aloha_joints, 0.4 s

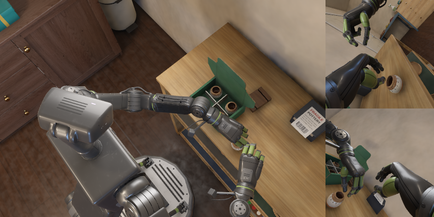R joints -28 64 11 124 147 -9 -96, 441 -271 189, 69 35 -63, 46 46 76, 16, tips 15 31 124, 23 63 125, 6 63 125, -10 40 66, -21 39 60. L joints 36 0 -51 83 52 -44 -45, 467 -202 75, 34 -41 -85, -1 90 -44, 16, tips 15 -32 124, 23 -63 125, 6 -63 125, -10 -40 66, -21 -39 60. Torso joints 450. Base. Camera 129 -442 1450, 13 37 -92, 78 -61 -14
[0.622, -0.007, -0.895, 1.455, 0.912, -0.768, -0.790, 0.17, 0.015, -0.032, 0.124, 0.023, -0.063, 0.125, 0.006, -0.063, 0.125, -0.010, -0.040, 0.066, -0.021, -0.039, 0.060, -0.486, 1.118, 0.193, 2.156, 2.563, -0.150, -1.677, 0.17, 0.015, 0.031, 0.124, 0.023, 0.063, 0.125, 0.006, 0.063, 0.125, -0.010, 0.040, 0.066, -0.021, 0.039, 0.060, 0.450, 0.000, 0.000, 0.000]

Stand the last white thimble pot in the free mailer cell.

[0.597, -0.023, -0.917, 1.377, 0.948, -0.693, -0.867, 0.17, 0.015, -0.031, 0.124, 0.023, -0.063, 0.125, 0.006, -0.063, 0.125, -0.010, -0.040, 0.066, -0.021, -0.039, 0.059, -0.486, 1.118, 0.193, 2.155, 2.563, -0.150, -1.677, 0.17, 0.015, 0.032, 0.124, 0.023, 0.062, 0.125, 0.006, 0.063, 0.125, -0.010, 0.040, 0.066, -0.021, 0.039, 0.060, 0.450, 0.000, 0.000, 0.000]
